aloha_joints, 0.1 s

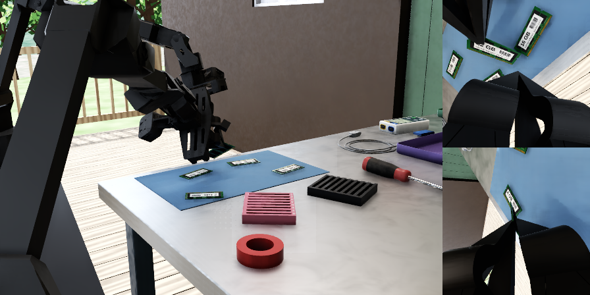R joints 58 45 62 -37 31 -61, 477 78 65, 64 44 -63, -30 -61 -73, 3. L joints 34 25 81 11 58 64, 474 146 76, 13 -29 -95, -55 78 -31, 0. Camera 101 -770 313, 40 88 -26, 91 -42 -2
[0.600, 0.441, 1.417, 0.196, 1.013, 1.123, 0.00, 1.012, 0.782, 1.075, -0.651, 0.539, -1.066, 0.04]

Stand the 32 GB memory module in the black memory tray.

[0.600, 0.440, 1.417, 0.196, 1.013, 1.122, 0.00, 1.013, 0.753, 1.095, -0.651, 0.549, -1.054, 0.00]
